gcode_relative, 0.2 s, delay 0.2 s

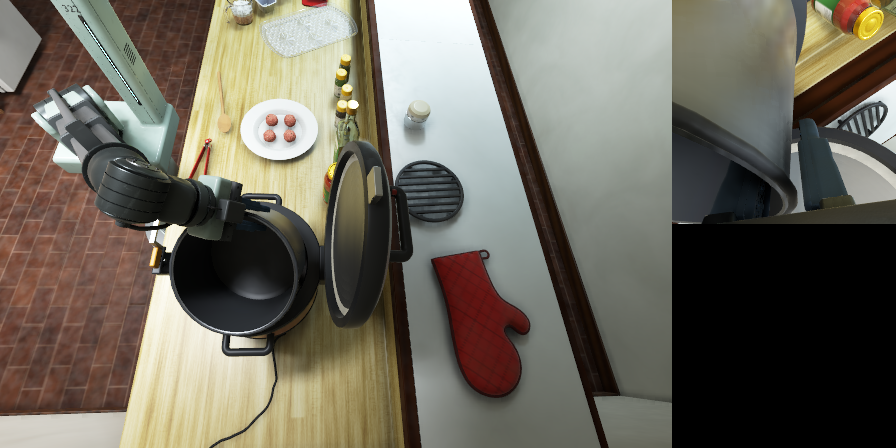R 531 659 155, -21 55 -81, -91 18 36, 24. Camera 765 759 680, -39 8 -92, 2 100 8

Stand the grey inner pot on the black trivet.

G91 G1 X0.0 Y0.0 Z0.0 A0.0 B0.0 C0.0 S0.3
